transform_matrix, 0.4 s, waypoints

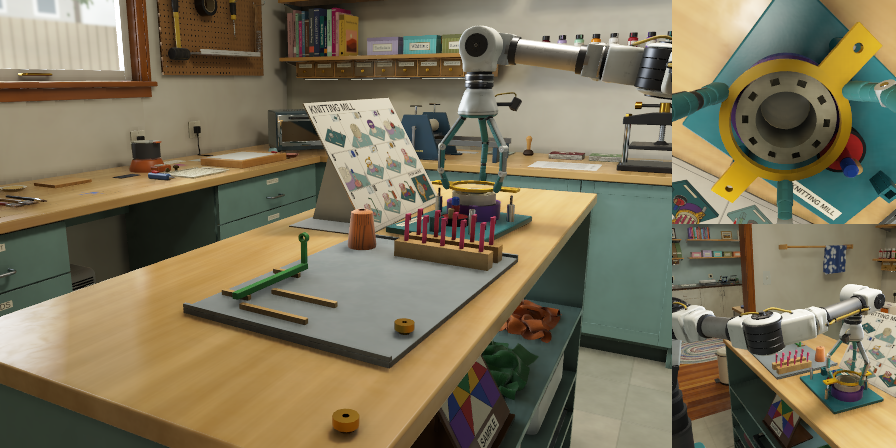R 525 -563 89, -1 0 -100, 6 100 0, 107, tips 0 -58 199, 52 31 199, -53 32 199. Camera 278 780 311, 39 -89 -23, -92 -40 -1
matrix: -0.998 0.065 -0.008 0.525 0.065 0.998 0.000 -0.563 0.008 0.000 -1.000 0.089; gripper: 0.107; thumb: 0.000 -0.058 0.199; index: 0.052 0.031 0.199; middle: -0.053 0.032 0.199

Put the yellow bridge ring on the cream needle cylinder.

matrix: -0.997 0.073 -0.004 0.525 0.073 0.997 0.008 -0.562 0.005 0.007 -1.000 0.081; gripper: 0.092; thumb: 0.000 -0.045 0.199; index: 0.032 0.023 0.198; middle: -0.031 0.022 0.198
